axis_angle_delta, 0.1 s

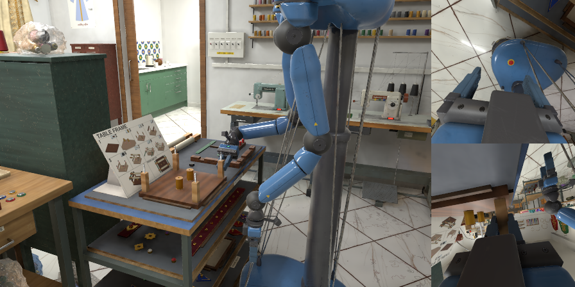R 343 -70 863, 22 85 -49, -97 25 0, 23. L 175 216 623, 1 0 -100, 0 -100 0, 94. Base. Camera 154 1357 1436, 14 -94 -30, -99 -15 0

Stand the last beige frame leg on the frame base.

right position: 0.0 0.0 -0.9; rotation: -0.91 0.38 -0.19 1.0; gripper: 0.0
left position: 0.1 0.0 0.0; rotation: 0.16 0.99 -0.01 0.1
base: 0.0 0.0 0.0
